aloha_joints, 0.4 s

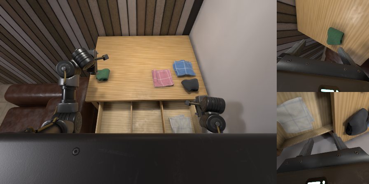R joints -13 4 8 121 4 -90 -101, 378 -352 885, 31 -13 -94, 95 4 31, 65. L joints 22 7 0 101 -50 -86 -38, 618 255 1005, 59 6 -80, -81 1 -59, 108. Torso joints 901. Base. Head 0 62. Camera 114 1 1577, 47 0 -88, 0 -100 0
[0.389, 0.125, -0.008, 1.767, -0.876, -1.492, -0.665, 0.98, -0.233, 0.066, 0.141, 2.118, 0.067, -1.564, -1.763, 0.59, 0.901, 0.000, 0.000, 0.000, 0.000, 1.082]

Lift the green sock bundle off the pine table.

[0.389, 0.124, -0.007, 1.767, -0.877, -1.494, -0.666, 0.98, -0.124, 0.074, 0.142, 2.188, 0.104, -1.622, -1.806, 0.81, 0.900, 0.000, 0.000, 0.000, 0.000, 1.081]
